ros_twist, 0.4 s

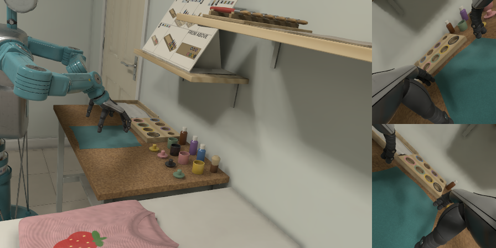R 436 -349 65, 1 0 -100, 100 0 1, 91, tips 15 -6 124, 21 100 126, 4 100 126. L 436 -155 64, 1 0 -100, -100 1 -1, 91, tips 15 6 125, 22 -99 126, 4 -100 125. Base. Camera 4 -1597 563, 50 81 -32, 87 -48 15

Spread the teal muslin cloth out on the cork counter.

right_twist: {linear: {x: -0.014, y: -0.026, z: -0.022}, angular: {x: -0.01, y: 0.02, z: 0.00}}
right_gripper: {position: 0.091}
right_thumb: {thumb_x: 0.000, thumb_y: 0.000, thumb_z: 0.000}
right_index: {index_x: 0.000, index_y: 0.000, index_z: 0.000}
right_middle: {middle_x: 0.000, middle_y: 0.000, middle_z: 0.000}
left_twist: {linear: {x: -0.012, y: -0.027, z: -0.024}, angular: {x: 0.01, y: 0.01, z: 0.01}}
left_gripper: {position: 0.091}
left_thumb: {thumb_x: 0.000, thumb_y: 0.000, thumb_z: 0.000}
left_index: {index_x: 0.000, index_y: 0.000, index_z: 0.000}
left_middle: {middle_x: 0.000, middle_y: 0.000, middle_z: 0.000}
cmd_vel: {linear: {x: 0.000, y: 0.000}, angular: {z: 0.000}}
